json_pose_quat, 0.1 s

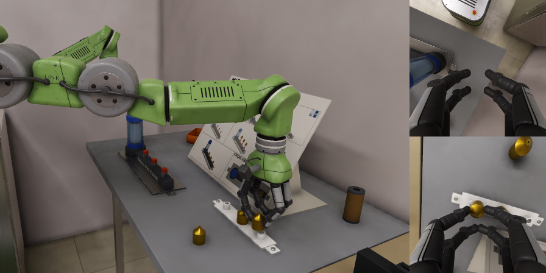R 626 -408 48, 0 0 -100, -31 95 0, 21, tips 18 -19 147, 18 18 146, -18 5 142, -18 -6 142. L 473 300 130, 0 0 -100, -36 93 0, 25, tips 19 20 146, 18 -21 147, -18 -20 147, -18 20 146. Base. Camera 203 -899 418, 46 84 -30, 88 -47 4
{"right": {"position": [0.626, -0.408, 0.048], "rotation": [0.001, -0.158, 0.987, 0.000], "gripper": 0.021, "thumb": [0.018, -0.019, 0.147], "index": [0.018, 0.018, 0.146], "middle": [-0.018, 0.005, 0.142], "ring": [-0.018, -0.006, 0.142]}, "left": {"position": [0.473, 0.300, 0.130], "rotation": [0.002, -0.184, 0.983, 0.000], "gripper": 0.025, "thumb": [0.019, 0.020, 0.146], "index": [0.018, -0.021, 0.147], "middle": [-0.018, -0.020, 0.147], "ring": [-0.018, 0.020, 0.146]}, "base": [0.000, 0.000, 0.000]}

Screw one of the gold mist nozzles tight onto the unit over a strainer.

{"right": {"position": [0.611, -0.370, 0.066], "rotation": [0.000, -0.269, 0.963, 0.001], "gripper": 0.006, "thumb": [0.018, 0.000, 0.138], "index": [0.018, -0.007, 0.135], "middle": [-0.018, -0.004, 0.137], "ring": [-0.018, 0.004, 0.137]}, "left": {"position": [0.472, 0.301, 0.130], "rotation": [0.002, -0.184, 0.983, -0.001], "index": [0.018, -0.020, 0.147], "ring": [-0.018, 0.019, 0.147]}}
